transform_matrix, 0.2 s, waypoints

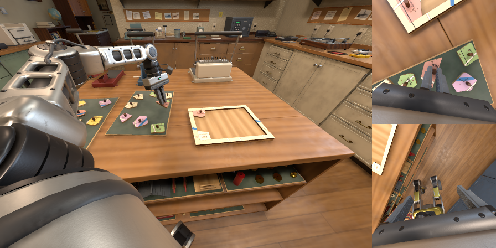R 305 -153 331, 0 0 -100, 0 -100 0, 110. L 456 474 81, 0 -26 -97, -100 -2 1, 10. Base. Head 38 41. Camera 106 52 397, 59 47 -66, 62 -78 0
right matrix: 1.000 0.000 0.000 0.305 0.000 -1.000 -0.001 -0.153 0.000 0.001 -1.000 0.331; gripper: 0.110
left matrix: 0.017 -1.000 -0.001 0.456 -0.966 -0.016 -0.256 0.474 0.256 0.006 -0.967 0.081; gripper: 0.010
base: 0.000 0.000 0.000
head: 0.669 0.717

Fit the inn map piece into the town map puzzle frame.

right matrix: 1.000 0.000 0.000 0.305 0.000 -1.000 0.000 -0.153 0.000 0.000 -1.000 0.331
left matrix: -0.167 -0.985 -0.050 0.467 -0.952 0.175 -0.251 0.427 0.256 0.006 -0.967 0.081; gripper: 0.000
